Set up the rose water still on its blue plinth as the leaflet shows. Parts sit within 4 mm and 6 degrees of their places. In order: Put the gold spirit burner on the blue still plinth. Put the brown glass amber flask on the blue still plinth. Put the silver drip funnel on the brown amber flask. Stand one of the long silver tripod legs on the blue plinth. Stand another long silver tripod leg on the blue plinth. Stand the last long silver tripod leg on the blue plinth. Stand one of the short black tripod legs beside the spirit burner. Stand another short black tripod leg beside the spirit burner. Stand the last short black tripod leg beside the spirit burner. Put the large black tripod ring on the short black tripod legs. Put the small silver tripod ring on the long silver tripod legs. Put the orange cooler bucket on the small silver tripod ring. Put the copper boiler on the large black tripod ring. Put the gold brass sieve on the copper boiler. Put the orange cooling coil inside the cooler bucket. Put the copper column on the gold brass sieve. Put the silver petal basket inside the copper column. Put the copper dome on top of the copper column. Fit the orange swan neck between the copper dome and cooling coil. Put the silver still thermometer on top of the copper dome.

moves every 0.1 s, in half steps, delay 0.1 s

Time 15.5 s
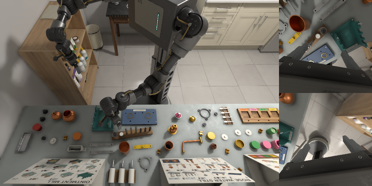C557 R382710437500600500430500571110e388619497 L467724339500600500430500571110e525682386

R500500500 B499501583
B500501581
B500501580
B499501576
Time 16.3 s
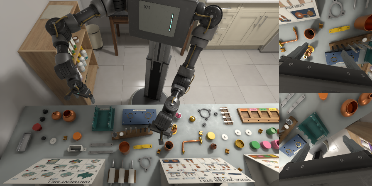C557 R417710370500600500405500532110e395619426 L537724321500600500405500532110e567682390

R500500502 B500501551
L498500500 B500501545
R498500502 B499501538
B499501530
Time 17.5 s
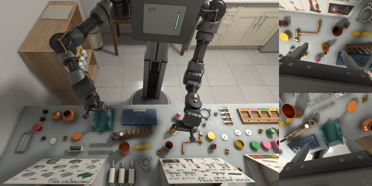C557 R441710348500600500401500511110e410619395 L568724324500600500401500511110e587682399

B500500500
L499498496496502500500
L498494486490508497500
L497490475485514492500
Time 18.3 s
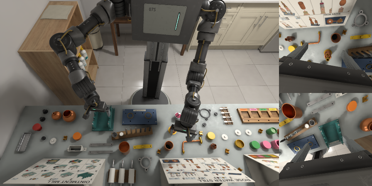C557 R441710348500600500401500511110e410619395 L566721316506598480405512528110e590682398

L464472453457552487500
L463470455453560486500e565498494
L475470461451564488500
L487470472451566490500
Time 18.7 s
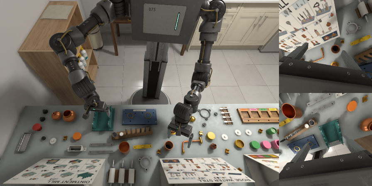C557 R441710348500600500401500511110e410619395 L559715307503586449424534555110e600682397

L491470489453568490500e614488506
L478466511456572495500e619474501
L447452536465572504500e611452482
L419436554480562516500e586430454
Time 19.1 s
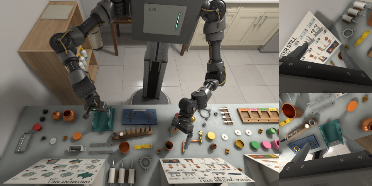C557 R441710348500600500401500511110e410619395 L555708306477567429458558569110e622679397

L411436563499546522500e559412435
L427450571516534520500e541402429
L458470579527526513500e537396432
L495490584534518504500e538394440
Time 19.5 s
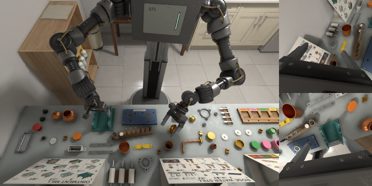C557 R441710348500600500401500511110e410619395 L539697319448562441473554580110e635662386

L532508585541510497500e537392450
L562518582546500490500e537390460
L587524577546492484500e536394472
L606524572545484477500e534402482
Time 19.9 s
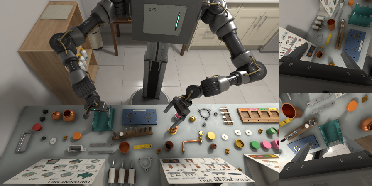C557 R441710348500600500401500511110e410619395 L547699337448577463478530593110e643641376

L621520568544476473500e532406488
L629514563542470471500e531410494
L632508557538466472500e530416502
L630502553532462472500e526424505
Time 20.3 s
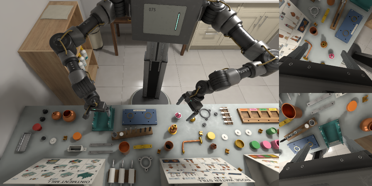C557 R441710348500600500401500511110e410619395 L572703350468593481464507593110e651622374

L621496549528462471500e523436507
L607492546523466475500e519446510
L594488540519468478500e519456512
L578488534515472480500e511462507
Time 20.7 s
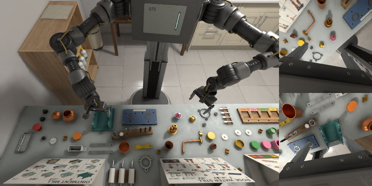C557 R441710348500600500401500511110e411619395 L593703360487599492445499583110e657609376

L561490528510478483500e509468507
L542492519507484489500
L523494511505490493500
L510496503
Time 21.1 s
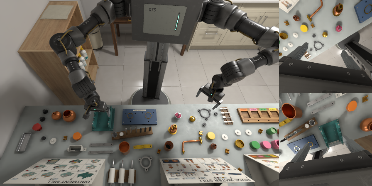C557 R441710348500600500401500511110e410619395 L607701366499600499431500572110e660603378

L502498500
L500500500
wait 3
L500502500
L500508500
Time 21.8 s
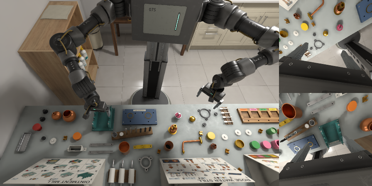C557 R441710348500600500401500511110e410619395 L608700366500600500430500572110e660603378

R500498500e498504500 L500512500e500510500
Re496508501 L500516500e500516500
Re496510501 L500520500e500520500
Re496508501 L500522500e500522500
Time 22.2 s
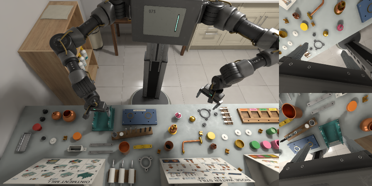C557 R441710348500600500401500511110e410620395 L608703366500600500430500572110e660605378

Re496512501 L500526502e500528500
Re496514501 L500530502e500532500
Re496514501 L500534500e500534500
Re496514501 L500538500e500536500
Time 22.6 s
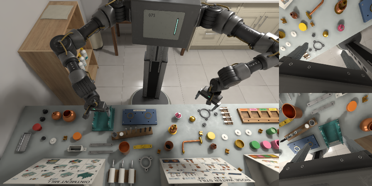C557 R441710348500600500401500511110e409623395 L608709366500600500430500572110e660610378

Re496516501 L500540500e500540500
R500498500e496516501 L500540500e500542500
Re496518501 L500542500e500544500
Re498520502 L500544500e502544502
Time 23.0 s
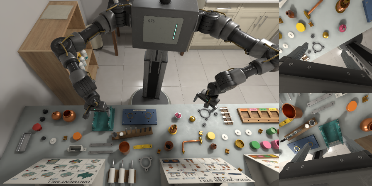C557 R441710348500600500401500511110e408626396 L608717366500600500430500572110e659618378

Re498516500 L500546500e500546500
Re498506500 L500548500e498544500
Re498502502 L500548500e498546500
Re500504502 L500548500e500548500
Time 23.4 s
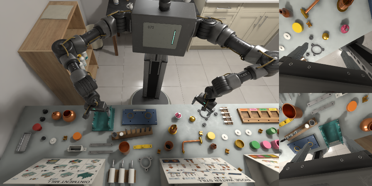C557 R441710348500600500401500511110e408629396 L608728366500600500430500572110e659628378

Re502506502 L500546500e502548500
Re502506502 L500546500e502546500
Re504502502 L500544502e500544500
Re504504502 L500544502e500544500
